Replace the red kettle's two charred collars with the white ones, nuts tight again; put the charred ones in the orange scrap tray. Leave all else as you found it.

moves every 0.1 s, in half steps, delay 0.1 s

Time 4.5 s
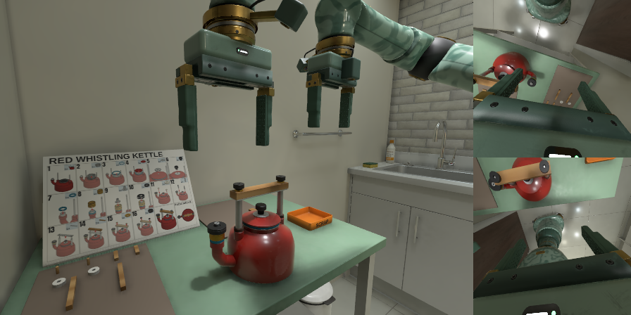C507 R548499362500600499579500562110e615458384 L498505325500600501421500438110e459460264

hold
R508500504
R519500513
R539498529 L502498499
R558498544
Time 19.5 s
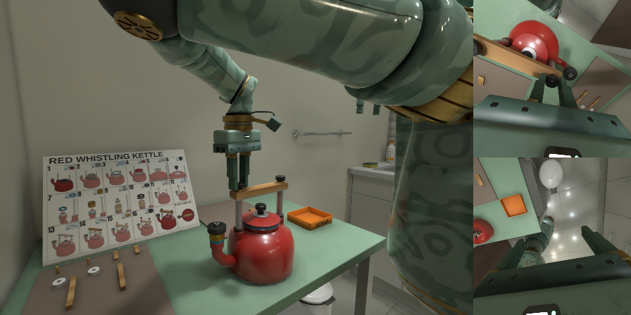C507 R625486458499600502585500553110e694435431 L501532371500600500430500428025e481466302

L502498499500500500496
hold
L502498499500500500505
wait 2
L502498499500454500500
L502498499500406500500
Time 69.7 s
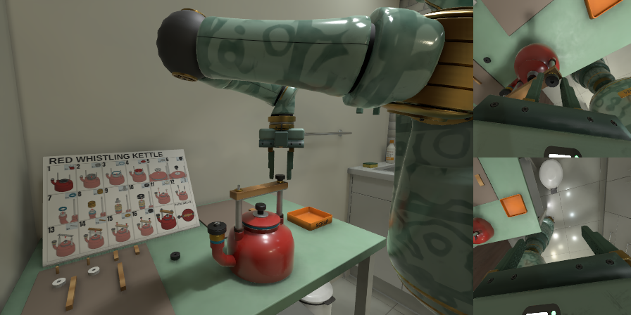C507 R625486458499600502585500553110e694435431 L529532391500600500592500460034e483467336

L502500499499614498500
L500498500502614499500
L499498498502614499500
L499498498500614500500
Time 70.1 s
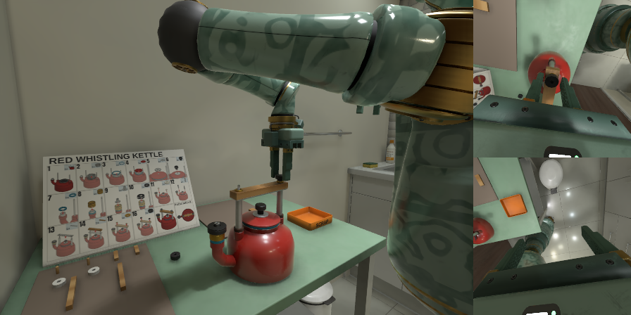C507 R625486458499600502585500553110e694435431 L529532391500600501532501405034e483464336

L500500500499616498500
L500500500499616498500
L500498500500614500500e507478502
L502498499500612500496
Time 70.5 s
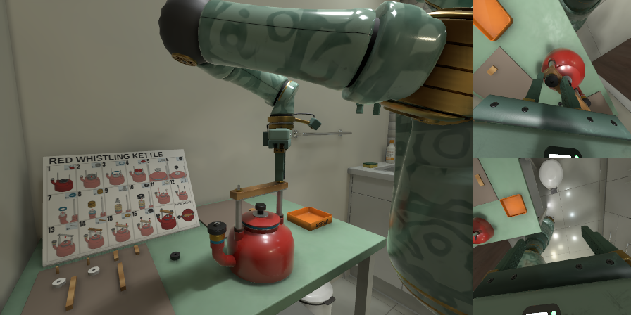C507 R625486458499600502585500553110e694435431 L529532391500600500451500413034e484461336

L502498499500614500500
L500500500500606500496
L499500498500568500500
L500500500500526500496
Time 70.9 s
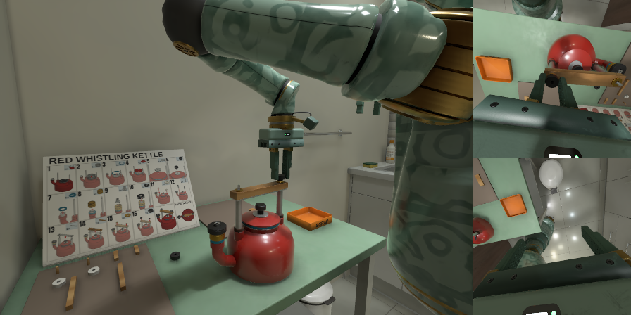C507 R625486458499600502585500553110e694435431 L529531391500600500406500465026e485458336

hold
L500500500500500500496
L500500500500500500505
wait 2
L500500500500454500500
L500500500500408500500
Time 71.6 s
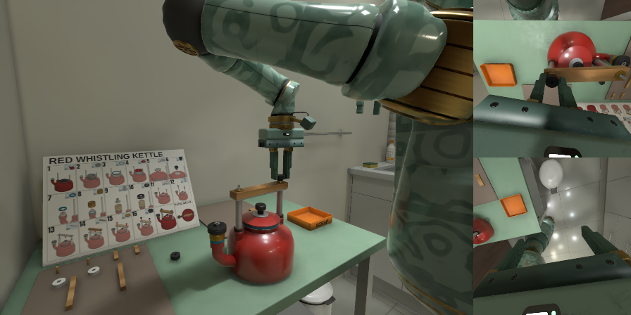C507 R625486458499600502585500553110e694435431 L529531391500600500407500464025e485459336

L499500498500388500500
L499500498500386500500
L499500498498386501500
L499500498498384501500
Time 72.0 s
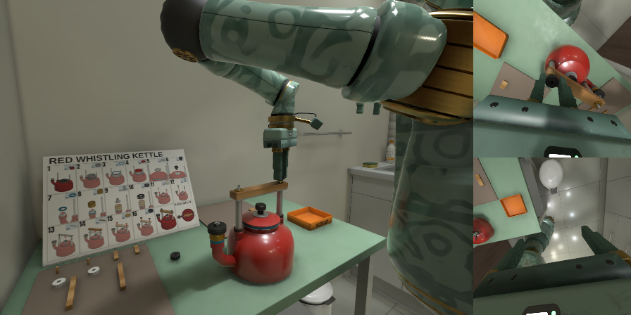C507 R625486458499600502585500553110e694435431 L529531391500600500461500408025e484462336

L499500498499386503500
L499500498499386503500e499506503
L499500498500386500500
L499500498500386500500
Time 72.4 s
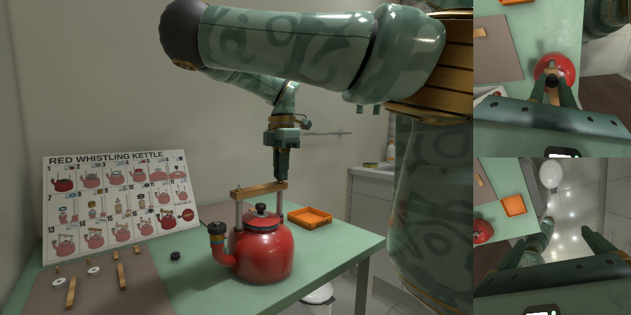C507 R625486458499600502585500553110e694434431 L529531391500600500542500409025e483464336

L499500498498386501500
L499498498498386501500
L499498498499386503500
L499498498499386503500
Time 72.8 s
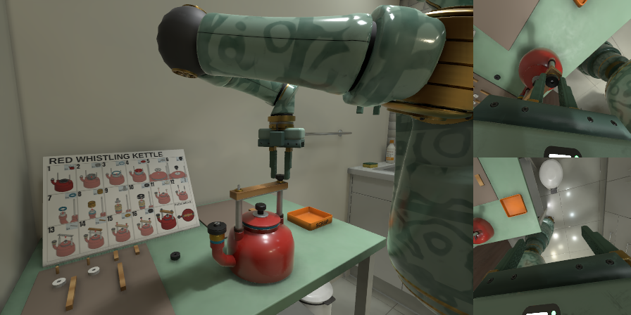C507 R625486458499600502585500553110e694435431 L529531391500600500595500470025e482468336

L501498497500384500500
L501498497501386502500
L501498497501386502500
L499498498500386500500
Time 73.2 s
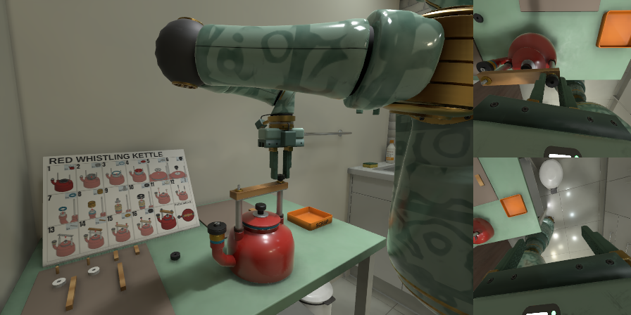C507 R625486458499600502585500553110e694435431 L529531391500600500586500551025e482472336

L499498498498386501500e498512501
L500498500498386501500
L500498500498386501500
L500498500501386502500
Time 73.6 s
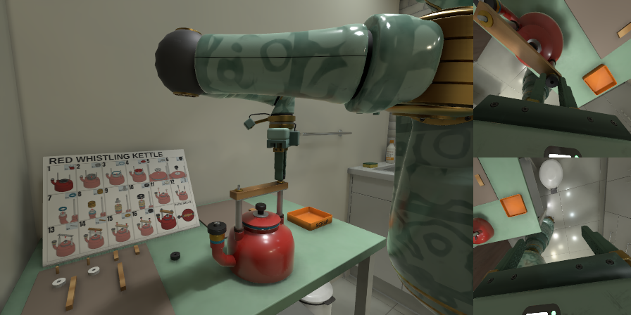C507 R625486458499600502585500553110e694435431 L529531391500600500530500595025e481475336

L501498497501386502500
L501498497500386500500
L502498499500386500500
L500498500500392500500
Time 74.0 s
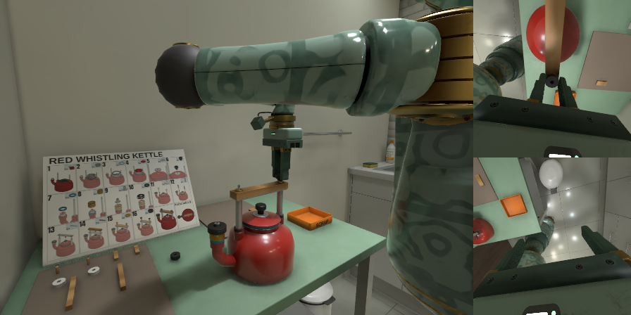C507 R625486458499600502585500553110e694435431 L529531391500600500441500581025e481481336

L500498500500432500500
L500498500500474500500
hold
hold
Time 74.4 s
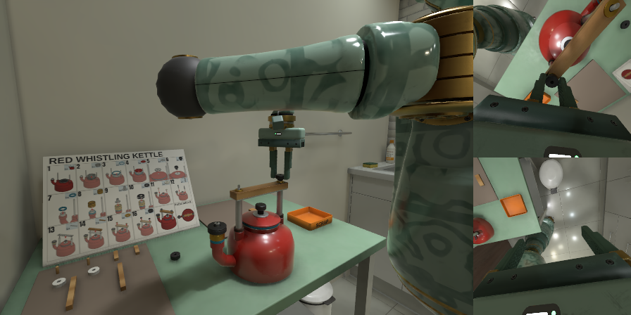C507 R625486458499600502585500553110e694435431 L529531391500600500414500551025e481483336

L500498500500546500510
L500498500500592500508
L501498497500614500500
L501500497499614498500
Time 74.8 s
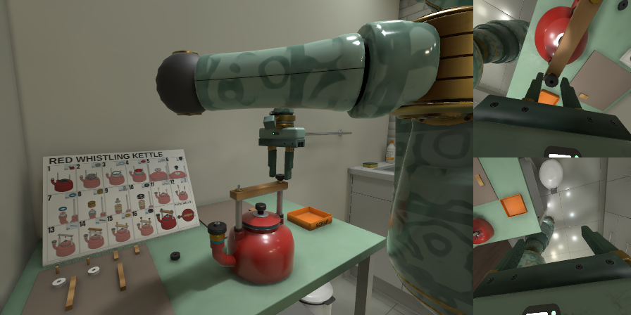C507 R625486458499600502585500553110e694435431 L529531391500600500442500582033e481480336

L501500497499614498500e501472497
L500500500500614500500
L500498500500614500500
L500498500500616500500
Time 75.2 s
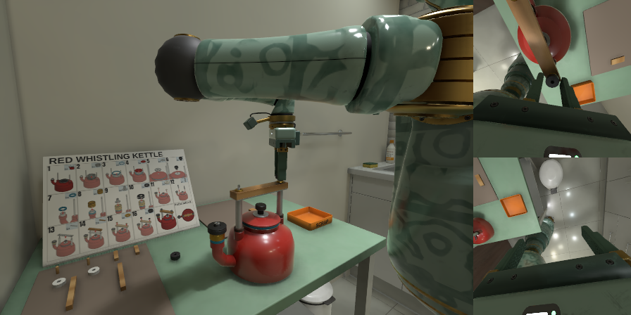C507 R625486458499600502585500553110e694435431 L529531391500600500522500598033e482474336

L500498500502614499500
L502500499501614497500
L499500498499614498500
L499500498500614500500
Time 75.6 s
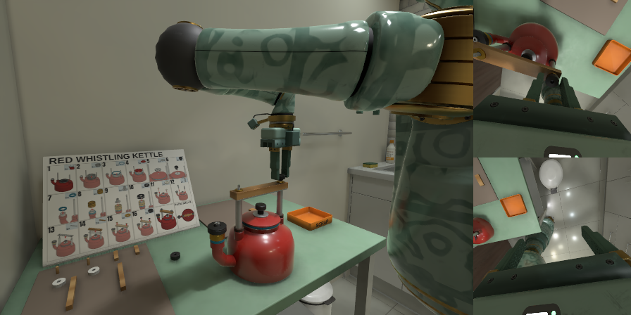C507 R625486458499600502585500553110e694435431 L529531391500600500587500549033e482471336

L500498500500614500500
L502498499500614500500
L500498500502614499500
L499500498499614498500
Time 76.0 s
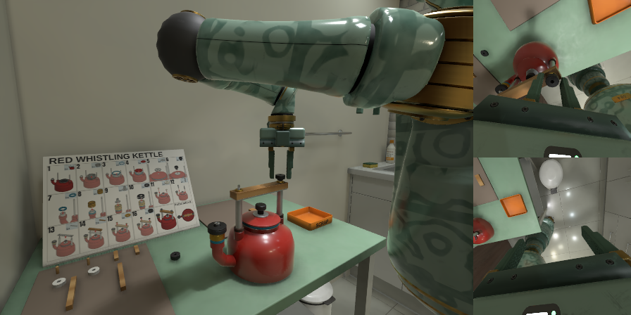C507 R625486458499600502585500553110e694435431 L529531391500600500595500469033e482467336

L499500498499614498500e507478502
L502498499500614500500
L502498499500614500500
L502498499499614498500
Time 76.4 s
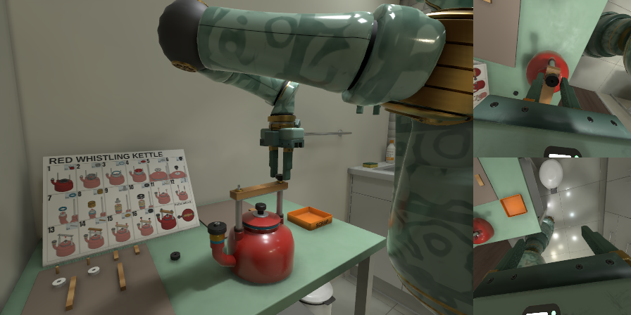C507 R625486458499600502585500553110e694435431 L529531391500600500541500409033e483463336

L500500500499614498500
L499500498499614498500
L499500498500614500500
L500498500502614499496
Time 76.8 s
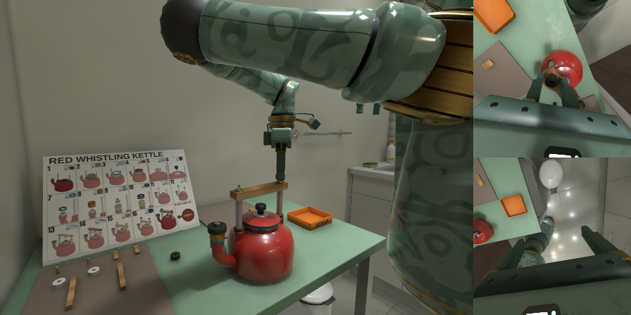C507 R625486458499600502585500553110e694435431 L529531391500600500460500408033e484461336

L500498500499614498500
L500498500499606498496
L500500500500568500500
L501500497500526500496
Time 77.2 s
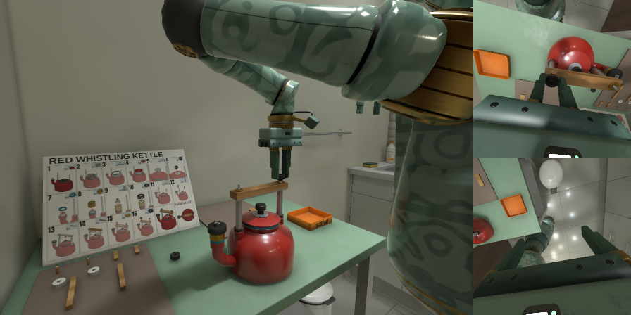C507 R625486458499600502585500553110e694435431 L529531391500600500407500462025e485459336

hold
L501500497500500500496
L499500498500492500505
L499500498500452500500e499498498
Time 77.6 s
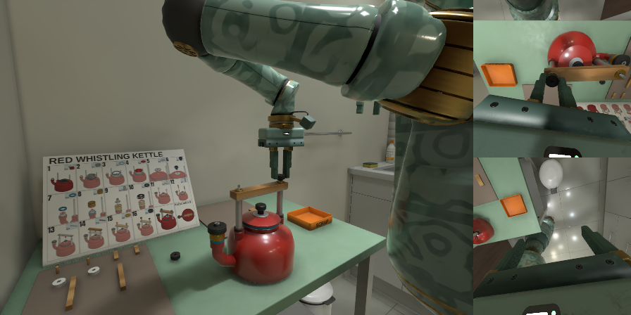C507 R625486458499600502585500553110e694435431 L529531391500600500406500467024e485459336

L499500498500410500500
L499500498500390500500
L499500498498386501500
L501500497499386503500
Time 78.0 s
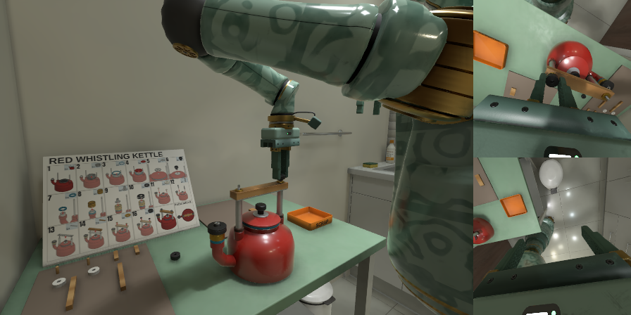C507 R625486458499600502585500553110e694435431 L529531391500600500443500418024e484460336

L501500497501386502500
L499500498500386500500
L499500498500384500500
L499500498500386500500
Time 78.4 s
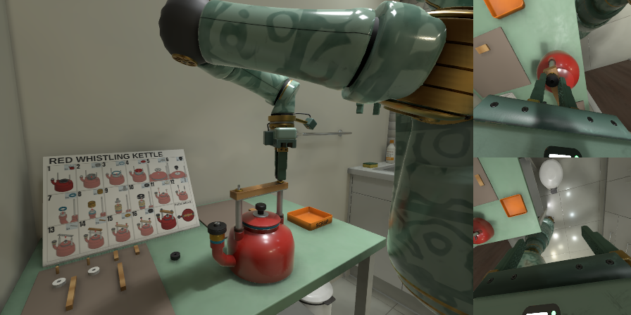C507 R625486458499600502585500553110e694435431 L529531391500600500513500401024e483463336

L499498498498386501500
L499498498498384501500
L500498500501386502500
L502498499501386502500e498510501
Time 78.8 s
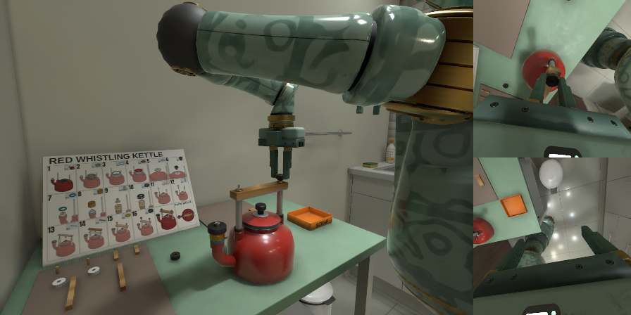C507 R625486458499600502585500553110e694435431 L529531391500600500588499452024e482467335

L500498500501388502500
L500498500501386502500
L500498500499386503500
L500498500499386503500
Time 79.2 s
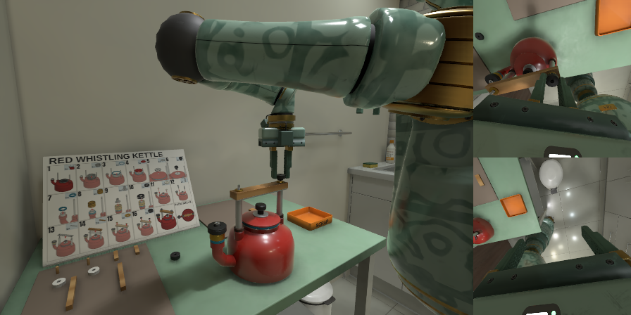C507 R625486458499600502585500553110e694435431 L529531391500600500595499532024e482471336

L499498498501384502500
L499498498501384502500
L499498498498386501500
L499500498498386501500
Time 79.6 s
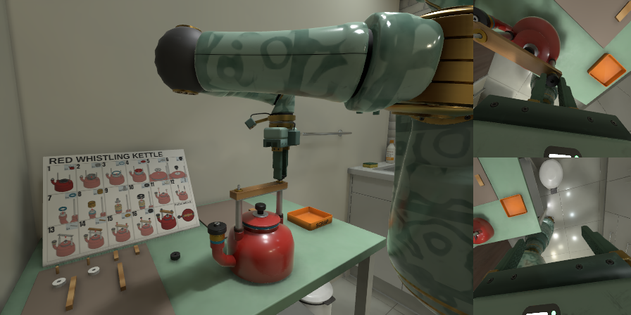C507 R625486458499600502585500553110e694435431 L529531391500600500540499592024e481475336

L499500498499386503500e499514503
L499500498499388503500
L499500498500386500500
L499500498500386500500
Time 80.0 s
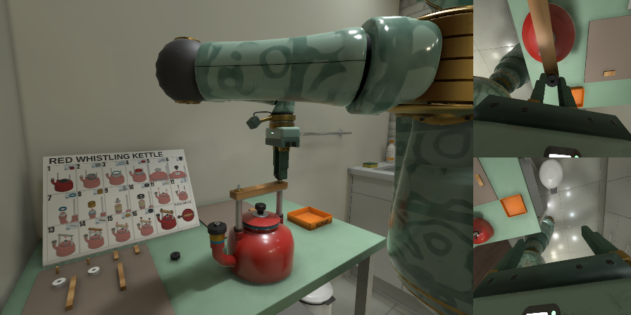C507 R625486458499600502585500553110e694435431 L529531391500600500459500591024e481479336

L501500496500394500500
L501496496498432501500
L499492498498474501500
L499492498
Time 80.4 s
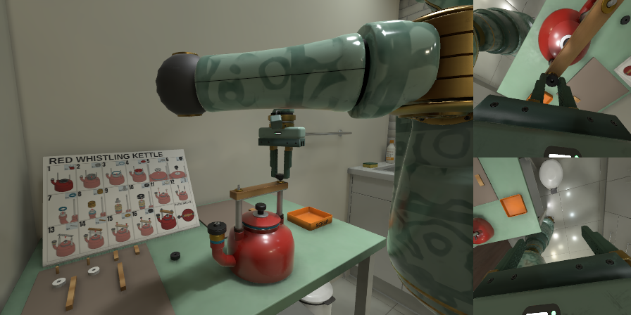C507 R625486458499600502585500553110e694435431 L529530391500600500414500551024e481482336

L499496498500500500500
hold
hold
L499484498
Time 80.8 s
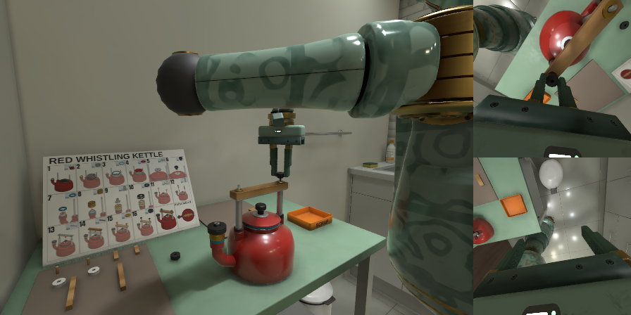C507 R625486458499600502585500553110e694435431 L529530391500600500414500551023e481482336

L496468499500504500500
L473458500500516500500
L446458503500532500500
L419476503500550500500
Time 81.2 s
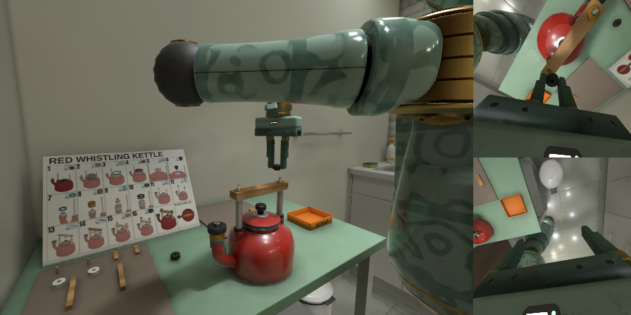C507 R625486458499600502585500553110e694435431 L523522391500600500420500561023e481477333

L398494503500564500500
L388504505500568500500
L388508505503570501500
L392520503503572501500
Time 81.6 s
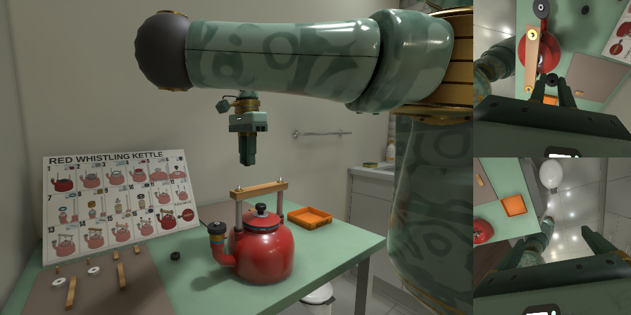C507 R625486458499600502585500553110e694435431 L501522392501600500457501590023e479474323

L394532505501574502500
L403552504501574502500
L413568505503574501500
L425582503503572501500
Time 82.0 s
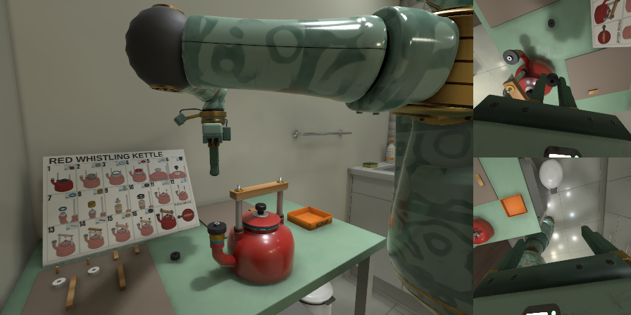C507 R625486458499600502585500553110e694435431 L483530393501600499502501600023e479475321

L432590503503570501500
L436592504503568501500
L436594504503570501500
L434594504503570501500
